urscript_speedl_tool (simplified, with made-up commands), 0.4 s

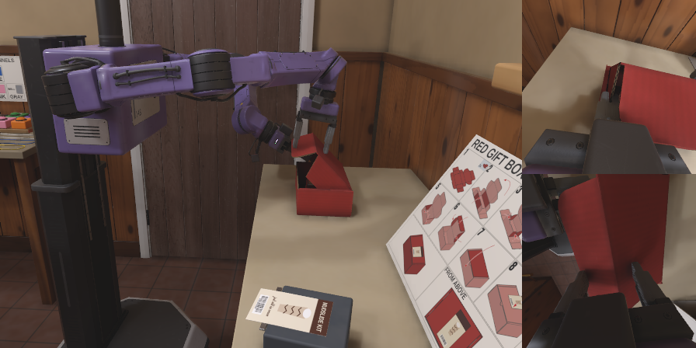R 139 301 1060, -15 99 1, 99 15 -6, 73. L 144 366 1181, 87 49 -4, -4 -2 -100, 3. Base. Camera 1245, 1 34 94, 100 -2 0

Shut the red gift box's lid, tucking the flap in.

right: speedl(in_tool([0.000, 0.000, 0.000, 0.00, 0.00, 0.00]), a=5)
right: rq_move(58)
left: speedl(in_tool([0.000, -0.001, 0.000, 0.00, 0.00, 0.00]), a=5)
left: rq_move(190)
set_base([0.000, 0.000, 0.000])
